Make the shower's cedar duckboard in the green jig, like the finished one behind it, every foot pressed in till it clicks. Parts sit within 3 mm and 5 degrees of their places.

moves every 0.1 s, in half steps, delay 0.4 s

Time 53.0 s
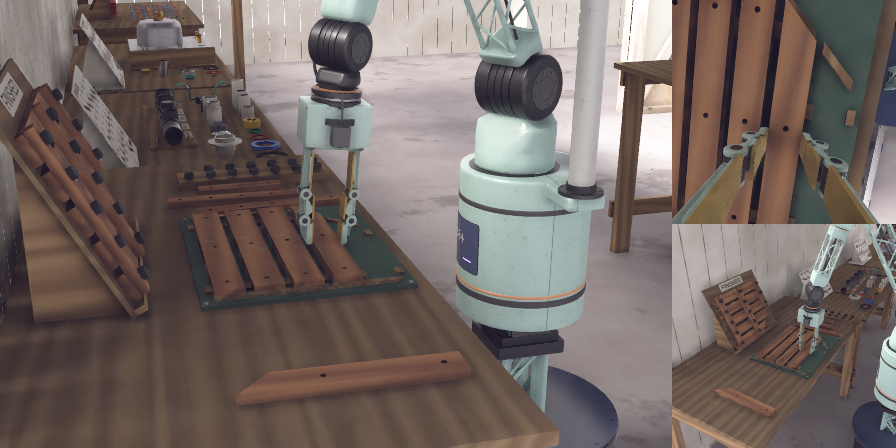C519 R492642649493600499597507524051e534451683

hold
hold
R500504502500500500510
R500504502498500500505
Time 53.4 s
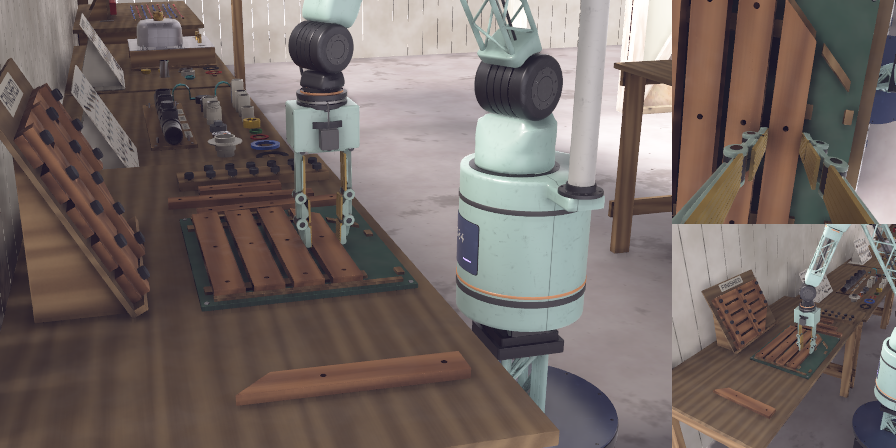C519 R492643649500600501597500524051e531452682

hold
R500504500
hold
hold
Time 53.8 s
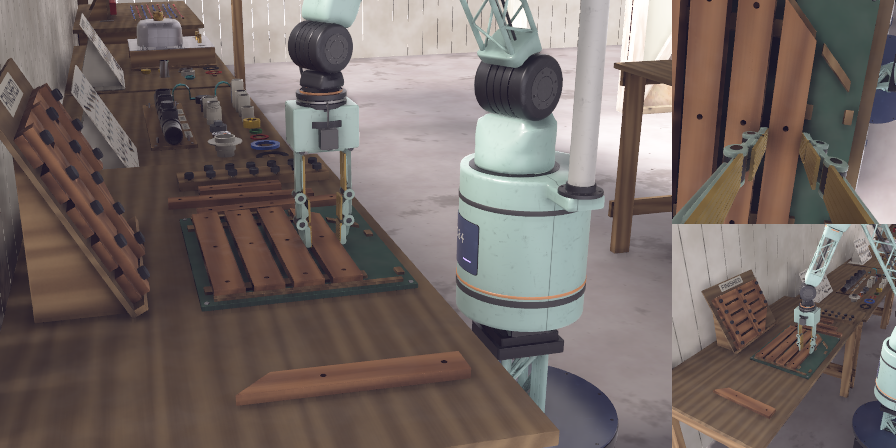C519 R492643649500600501597500524051e531452682

hold
R500490500
R500480498
R503468490500496500500
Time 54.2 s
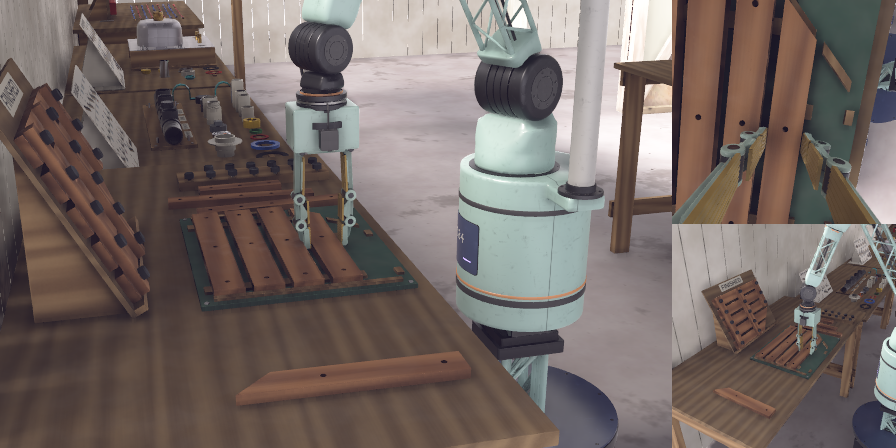C519 R492643649500600500597500524056e531452682

R503464477500492500506
R506466455500484500500
R507474434500476500500
R510488410500468500500
R512496395500462500500
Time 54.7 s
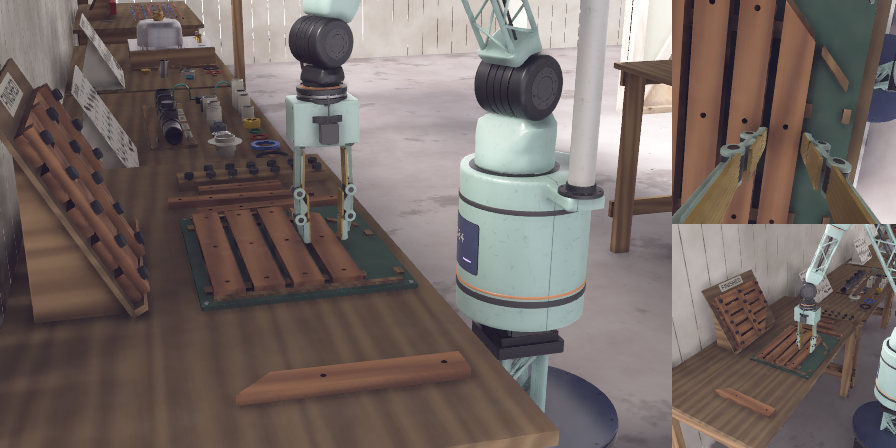C519 R492639648500600500597500526056e535449684

R513500387500460500500
R513500387498458498500
R513502387496458499500
R513502385496458499500
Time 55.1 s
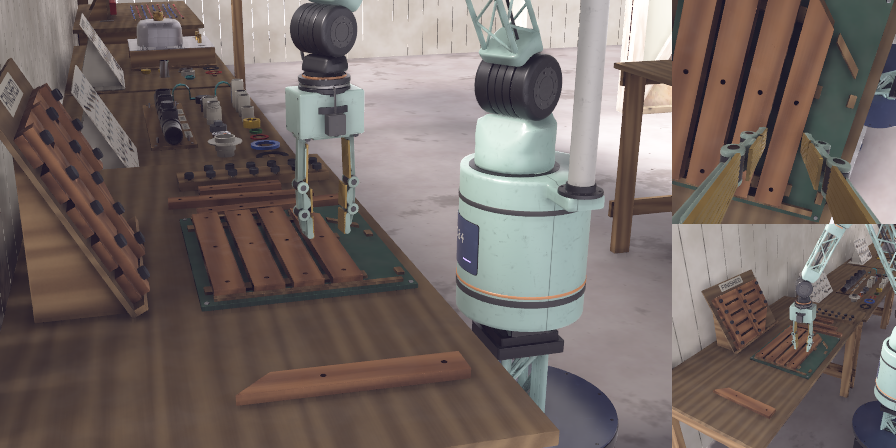C519 R493634633500600500590500543056e539451677

R513502385496460499500
R513500385496460499500
R513500387496460499500
R513502387496458501500
